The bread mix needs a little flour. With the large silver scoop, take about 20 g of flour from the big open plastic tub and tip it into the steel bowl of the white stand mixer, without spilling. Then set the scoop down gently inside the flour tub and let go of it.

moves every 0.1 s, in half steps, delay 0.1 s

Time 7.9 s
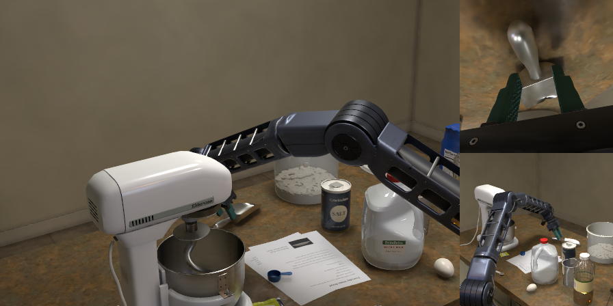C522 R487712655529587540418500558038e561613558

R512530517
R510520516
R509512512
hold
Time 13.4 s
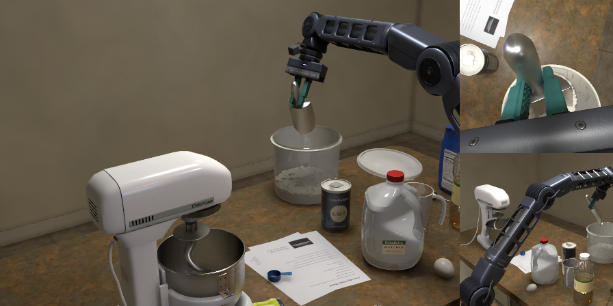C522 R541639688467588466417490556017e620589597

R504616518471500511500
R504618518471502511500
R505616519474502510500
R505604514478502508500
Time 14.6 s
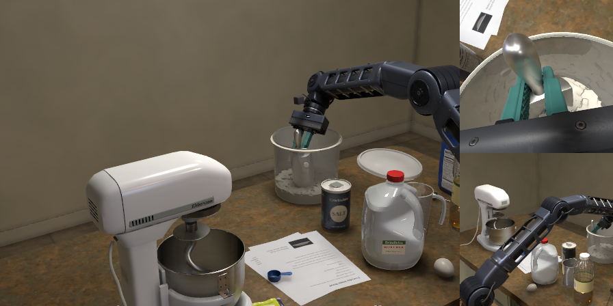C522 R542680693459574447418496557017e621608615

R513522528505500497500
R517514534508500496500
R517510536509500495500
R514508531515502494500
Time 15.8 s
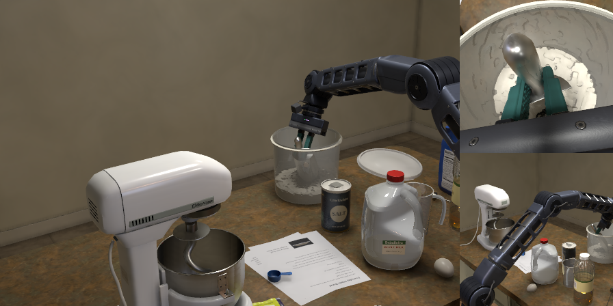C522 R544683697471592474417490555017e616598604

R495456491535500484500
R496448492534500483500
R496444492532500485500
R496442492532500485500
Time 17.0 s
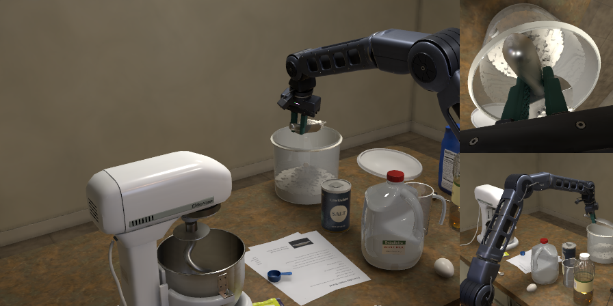C522 R543661695498595530414483547017e608578573

R498468499527500488500
R500482500516500492500
hold
hold
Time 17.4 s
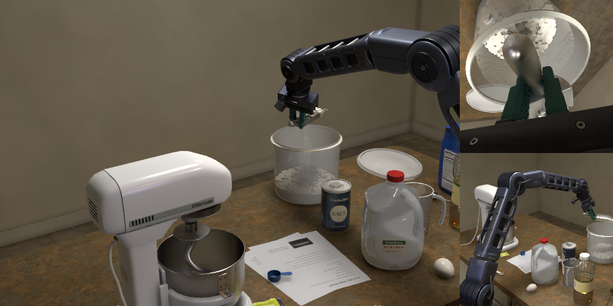C522 R543656694503590543412482545017e605576565

hold
hold
hold
hold
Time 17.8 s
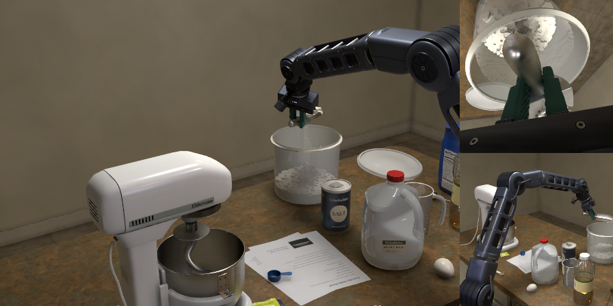C522 R543656694504590544412482545017e605575565

hold
hold
hold
hold
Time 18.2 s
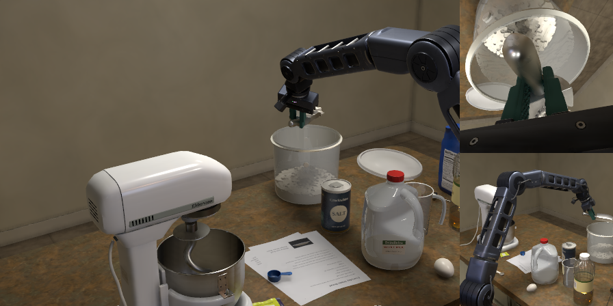C522 R543656694504590544412482545017e605575565

hold
hold
hold
hold
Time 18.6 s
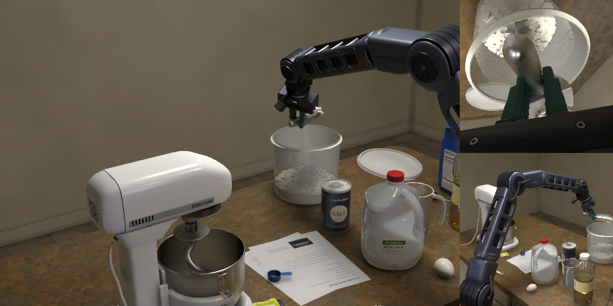C522 R543656694504590544412482545017e605575565

hold
hold
hold
hold
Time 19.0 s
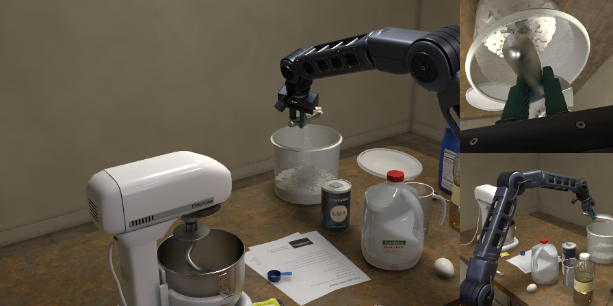C522 R543656694504590544412482545017e605575565

R499498492500498500500
R499500482502494501500
R498500463503486500500
R498502445503480500500
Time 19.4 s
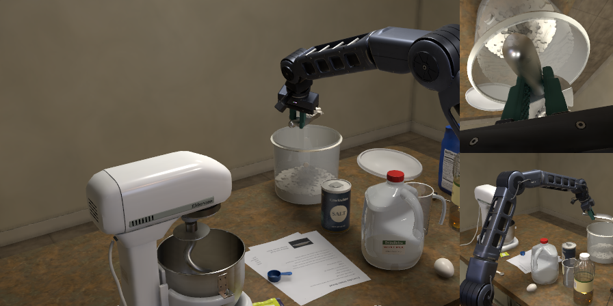C522 R543656693503590544412482543017e606575564

R496502424504472501500
R495500405504466501500
R495502387504458501500
R494502371506452499500
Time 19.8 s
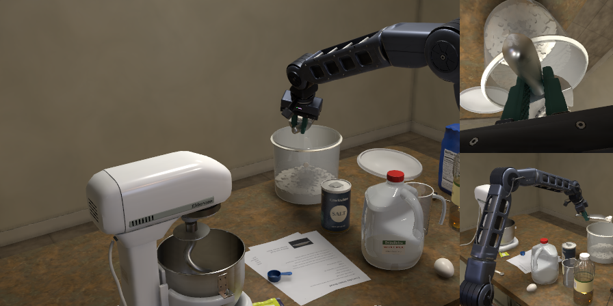C522 R542656681496589546406480529017e611569557

R495504364507450501500
R494502358507448501500
R494502358504448501500
R492502357504448501500
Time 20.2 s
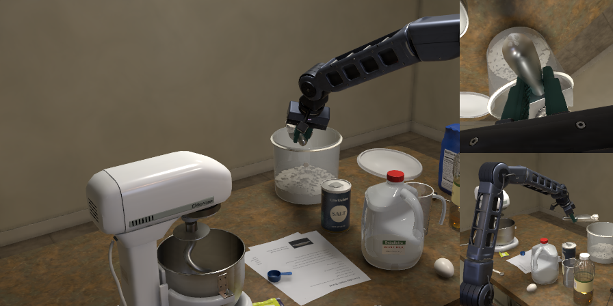C522 R541657660483587546402480501017e624560545

R492502357502448501500
R494500355502448501500
R495500357502448501500
R495498357500448500500
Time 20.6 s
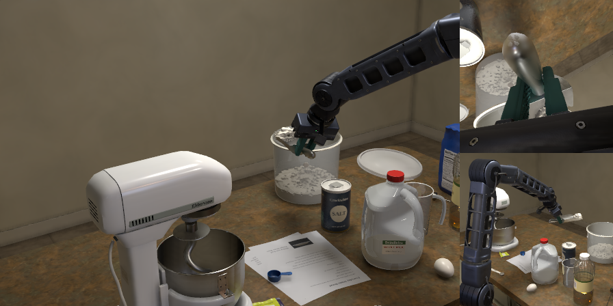C522 R540657637470586541406479473017e637554535

R495498357500448500500
R495498357500448500500
R495498357500448500500
R495498357500448500500
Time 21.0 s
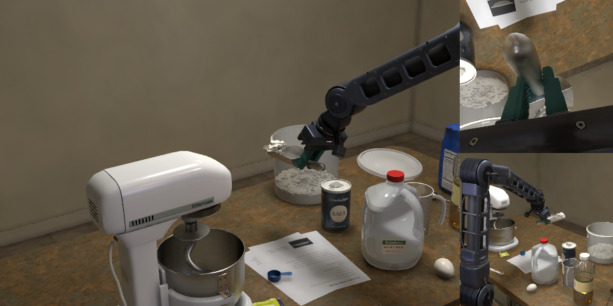C522 R539657615459586531417480448017e648551526

R496498355500448500500
R496500355500448500500
R498500354500448500500
R496502352500446500500
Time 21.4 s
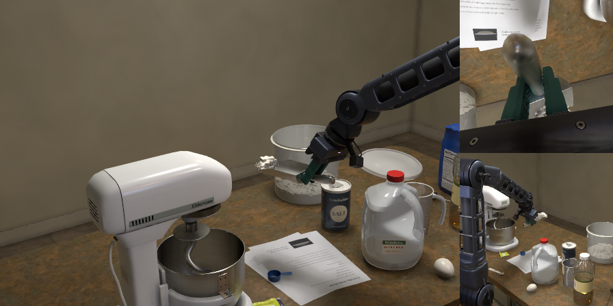C522 R538657592452586519435480427017e657549518

R498502354500446500500
R498502354500446500500
R498502354502448501500
R499502355502448501500
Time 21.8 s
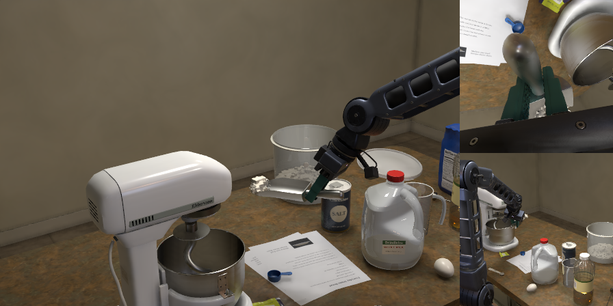C522 R538658569449586505459481411017e664549512

R499502362502450501500
R499504375500454500500
R498502392499462502500
R499502410499468502500
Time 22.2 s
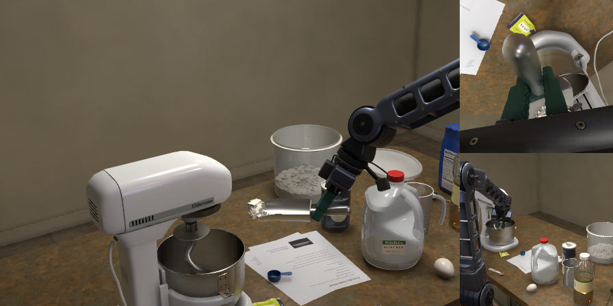C522 R538658548449586492484482403017e669549509

R500502432499476502500
R500500452500482500500
hold
R500498487
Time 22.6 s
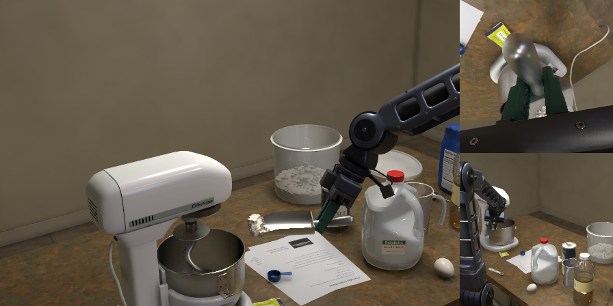C522 R538659537451586485497481402017e670549508

hold
hold
hold
R489504501
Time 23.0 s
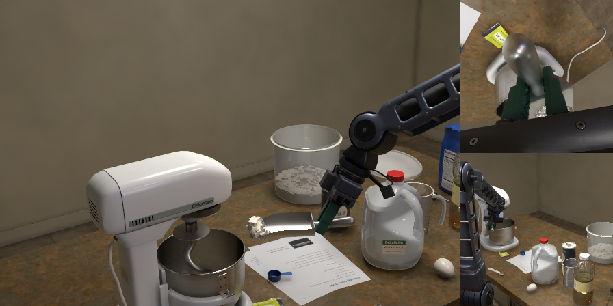C522 R538659536451586485498481402017e671549508

R473512502500500497500
R449524503501500493500
R429534503500500487500
R414538503500500487500
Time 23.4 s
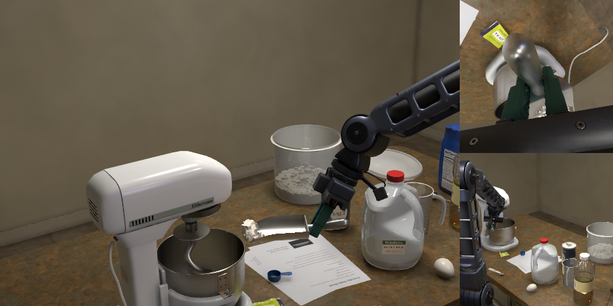C522 R533661536453587485497481402017e666549510

R408538501499500489500
R410530501496500492500
R418522502494500495500
R426514501491502498500
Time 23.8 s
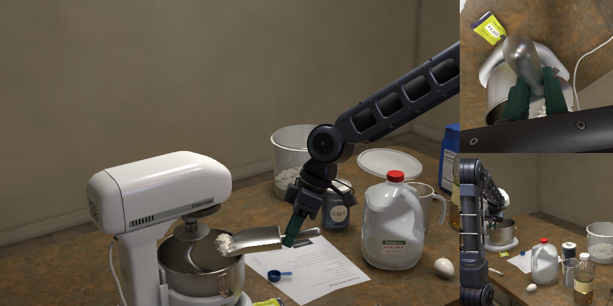C522 R519667537459590484496481402017e650550518

R433510498487502500500
R447506497480504500500
R461502498472504501500
R477498497462506500500
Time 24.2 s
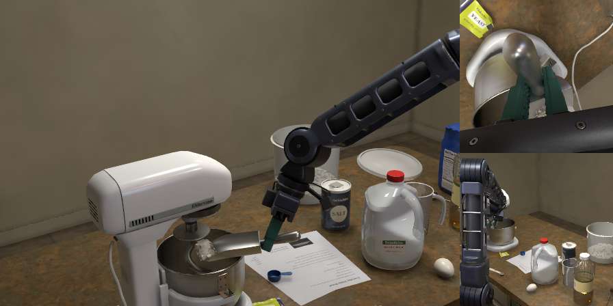C522 R508669536460588476494471404017e637553524

R488496499456506501500
R495494496450506502500
R495494496449506501500
R498492496449506501500
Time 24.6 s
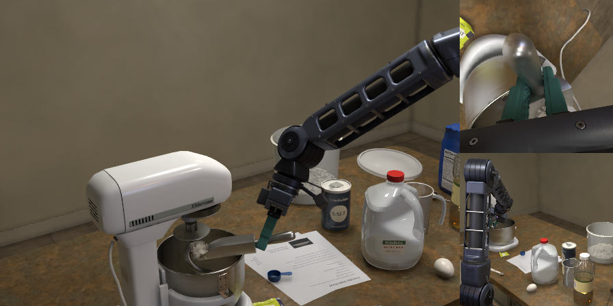C522 R507668536459581459492452413017e634554529

R497492498449508501500
R498492496449508501500
R498492496449506501500
R498494496449506501500
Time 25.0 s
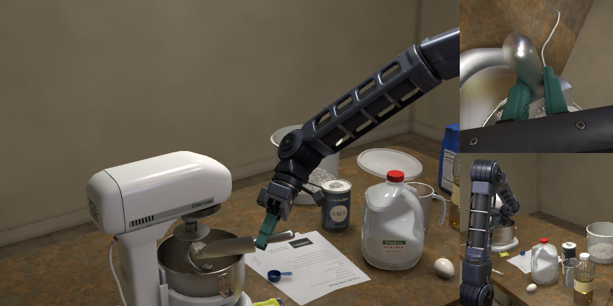C522 R507667535457567440488430430017e630556535

R498492499448506502500
R498492499448508502500
R497490500449508501500
R498490499449508501500
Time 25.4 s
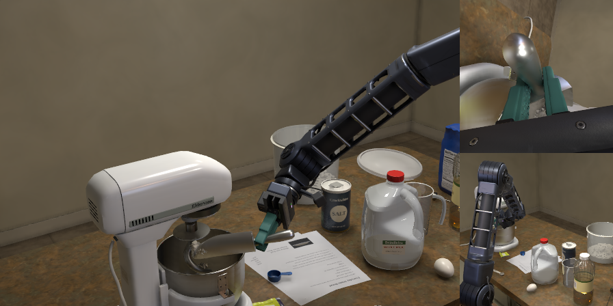C522 R506666535454548425486413453017e625559543

R498492499449506501500
R498492499449506501500
R497492500449506501500
R497492500449508501500e466530547
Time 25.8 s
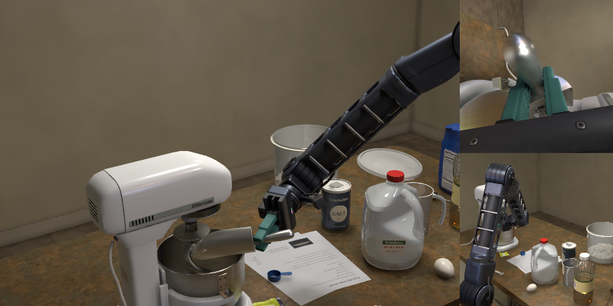C522 R506665534451523416485403482017e619564553

R497492500447508499500
R499492502447508499500
R499492502449506501500
R499490502449506501500
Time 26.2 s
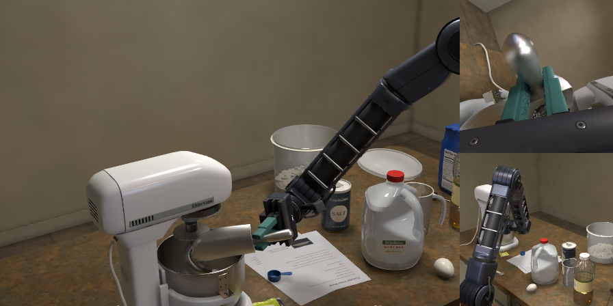C522 R506664534447502415484402507017e616567558

R498488503449506501500
R498488503449508501500
R499490504449508501500
R500490503449508501500
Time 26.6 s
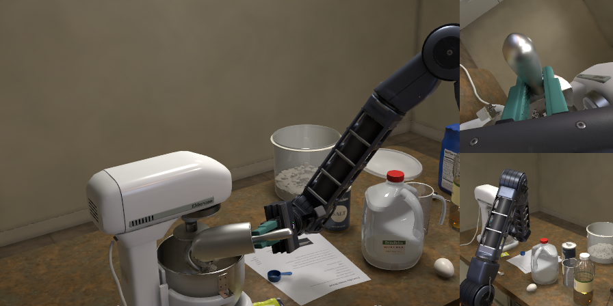C522 R505662535444479420485407534017e611573566

R499490504449508501500
R499490504449506501500
R499492504452506500500
R499492504462504500500
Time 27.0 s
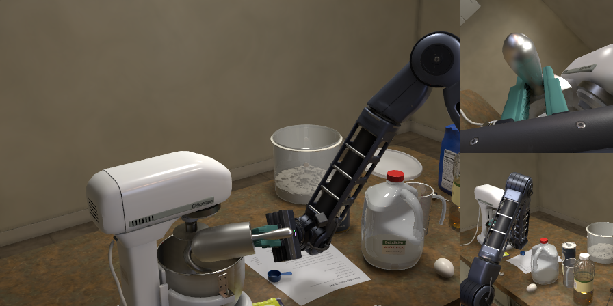C522 R505661535441458431487420559017e607579573

R500494503472504501500
R500496503
hold
hold
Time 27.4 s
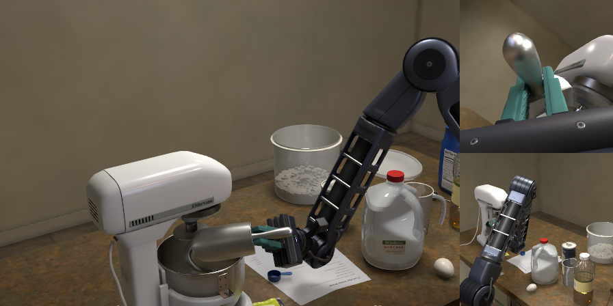C522 R505660536440448439488431571017e605583578

hold
R500500500503500500500
R498500499507500501500
R500502497516498500500
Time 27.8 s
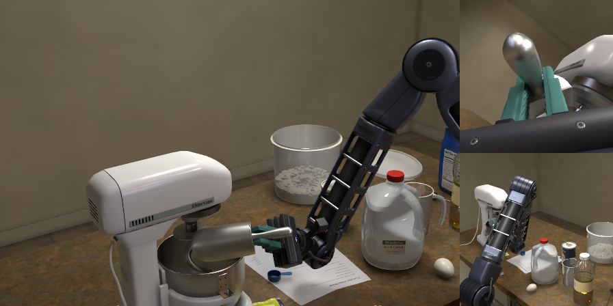C522 R505660536440448439488430571017e605583578

R500504497523498500500
R501506496533496500500
R501508496541494499500
R502508497548494500500
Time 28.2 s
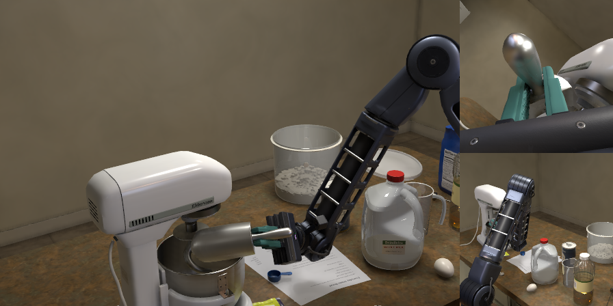C522 R505661536441457432487422561017e606581576

R502508497551492499500
R504508498553494501500
R505508497553492501500
R507508498553492501500
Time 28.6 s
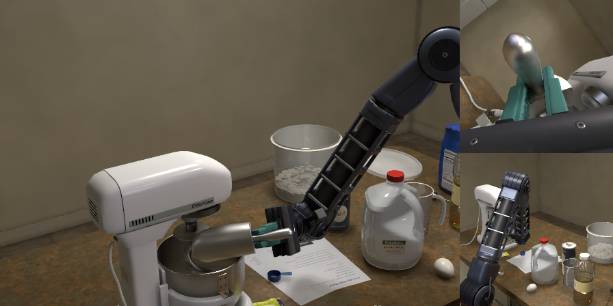C522 R506662535444480419485407534017e611573567

R508508499553492501500
R513506500553494501500
R520504498554494502500
R531504499554494502500
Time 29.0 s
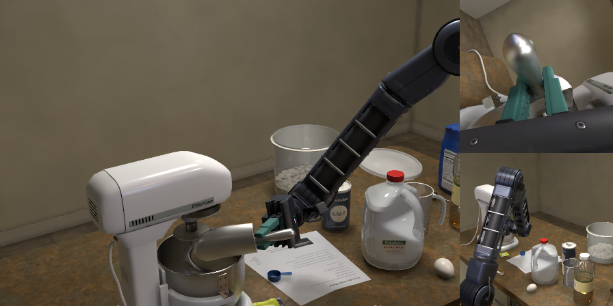C522 R507664535447501415484402509017e615569561

R543502500553492501500
R560500501554492499500
R574498502554492499500
R591492500554492499500
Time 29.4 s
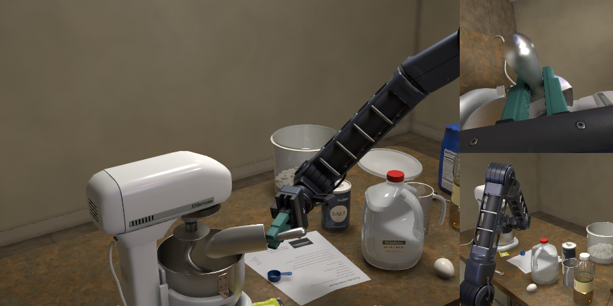C522 R514664535451525417485403479017e624562551

R603488504553492501500
R611480511550494498500
R611474521546498496500
R598466541539502492500
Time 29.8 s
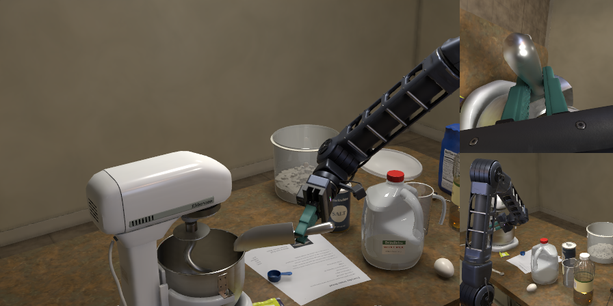C522 R530662536454548426486413453017e639554536

R580462563531508489500
R557456590522516484500
R538452611515524481500
R520450630509530479500
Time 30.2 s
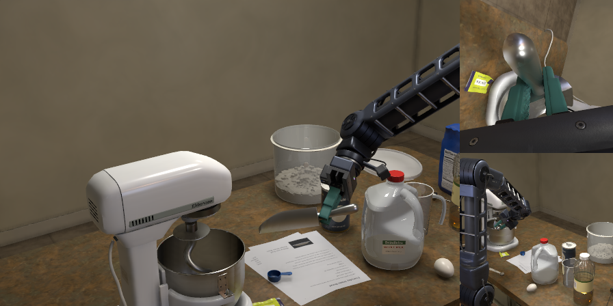C522 R543655548453564439476424439017e655549521

R510448640506532477500
R504448648503534477500
R503448649503534477500
R503448649503536477500
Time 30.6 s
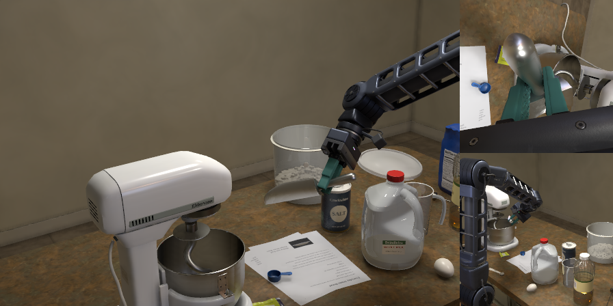C522 R544648568452571448458429443017e655550522

R503450649503536477500
R503454649501536476500
R501460651503536477500
R503470652503536477500
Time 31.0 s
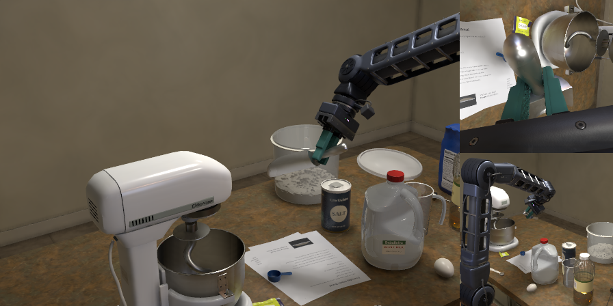C522 R545640591453578458439437452017e652550528

R505478653503534477500
R503488655503534477500
R504494658503534477500
R504500658503536477500
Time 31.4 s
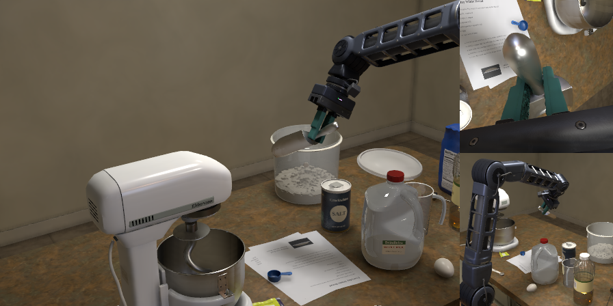C522 R545637615457584467423446464017e647553539

R505502659503536477500
R506502657503536477500
R506502657503536477500e438542583
R506502657503534477500
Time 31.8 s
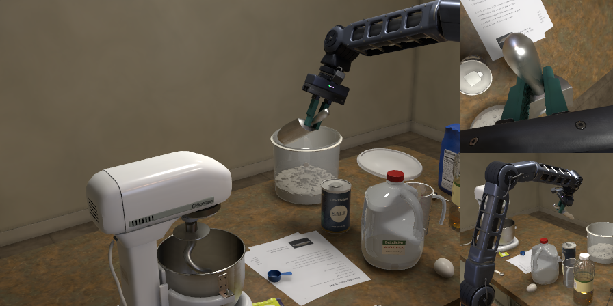C522 R546637640462590476412458480017e639558552

R505502656503534477500
R505504656503534477500
R505502656503536477500
R506502652503534477500
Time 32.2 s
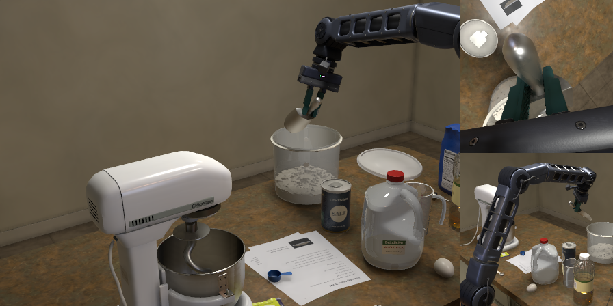C522 R547638665471594483405470497017e629566566

R507502647503534477500
R506502629503530480500
R505502611504526482500
R504502582503518487500
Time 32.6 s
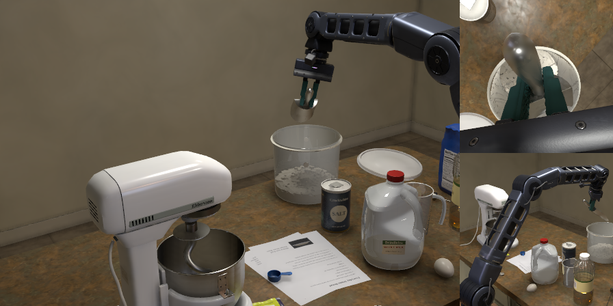C522 R548638688480597489403482514017e619578581

R503500558502512491500
R501500534
R500498516501504498500
R501500506
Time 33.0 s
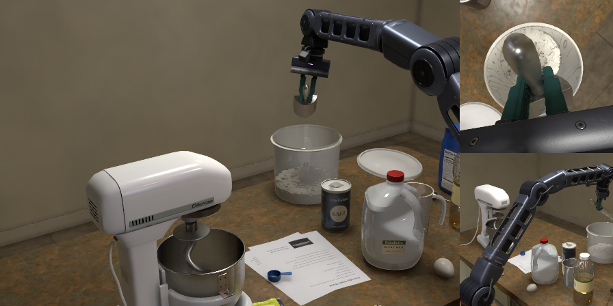C522 R549638697484598491403486520017e614587590

hold
hold
R502510501498500499500
R500524503497500500500
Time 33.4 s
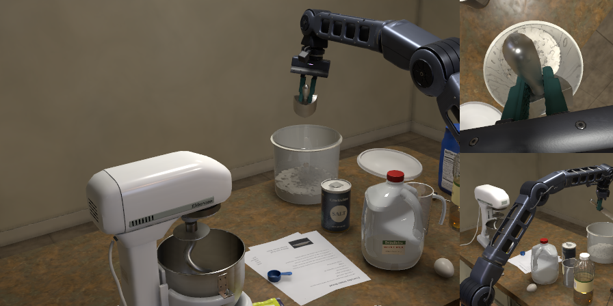C522 R549638697484598491403486521017e614587591

R501552506493500499500
R501574506489500501500
R501594508486500502500
R501604508483500502500
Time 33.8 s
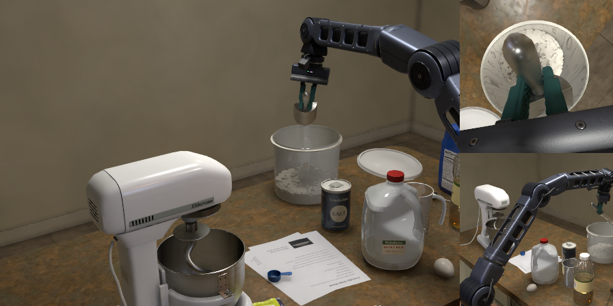C522 R549646698484598487403487522017e614589592

R501606506484500500500
R501606506486500502500
R500600503
R503594500494500501500
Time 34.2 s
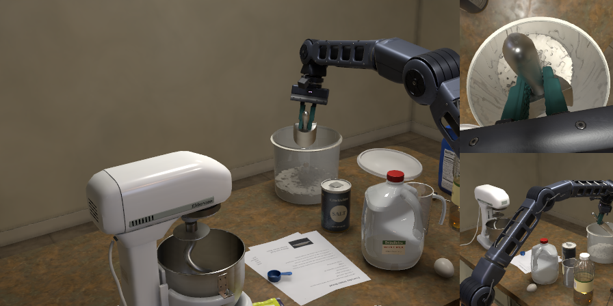C522 R549665699483596478403488523017e613596599

R499584494
R499576492501500498500
R499564489503500500500
R499554489506500499500
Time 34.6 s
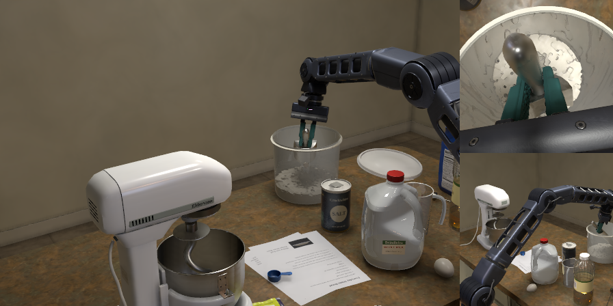C522 R549677698483596478403488523017e612597600

R500542490
R500534490
R500528490503500500500
R500524490
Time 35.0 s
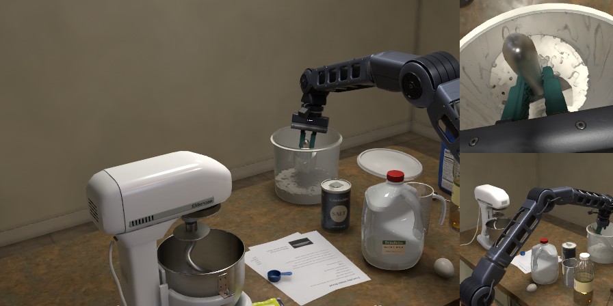C522 R549684697483596479403488523017e611597599

R500520490503500500500
R501516493
hold
R500506497
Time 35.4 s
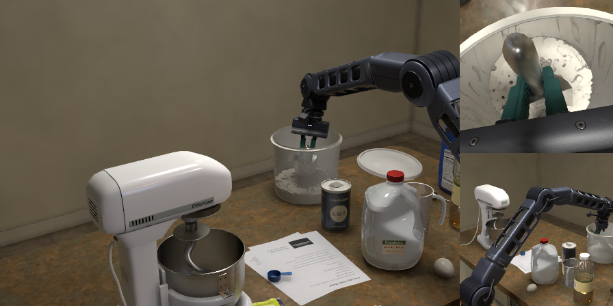C522 R549687695483597481403488523017e611596598

hold
R498502499
hold
hold
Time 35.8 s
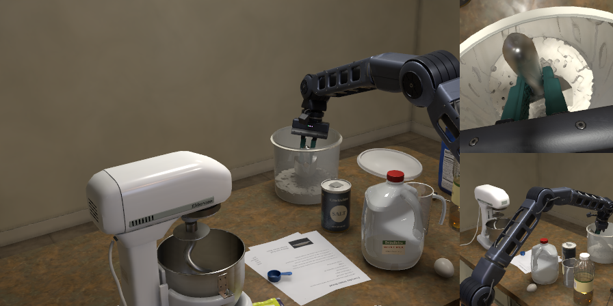C522 R549687695483597481403488523017e611596598

R498500499500500500519
hold
hold
hold
